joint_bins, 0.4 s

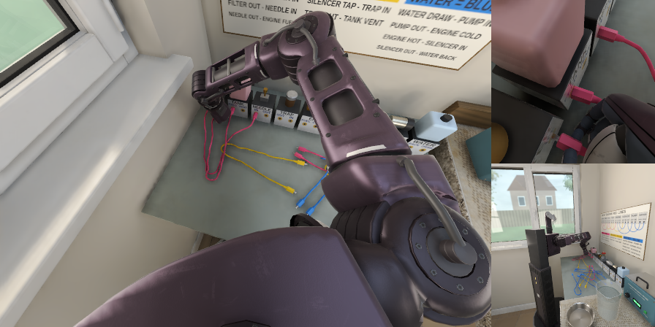R joints 95 17 -125 81 -102 61 33, 603 -81 31, 70 22 -67, -44 -61 -66, 1, tips 15 30 90, 15 49 92, 5 38 53, -8 37 47, -18 35 42. Torso joints 640. Base. Head -19 62. Camera 112 -22 522, 44 -16 -88, -33 -94 0

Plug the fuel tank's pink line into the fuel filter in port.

127 128 131 119 137 130 120 0 128 128 128 128 128 128 128 128 128 128 128 128 128 128 128 128 128 128 128 128 128
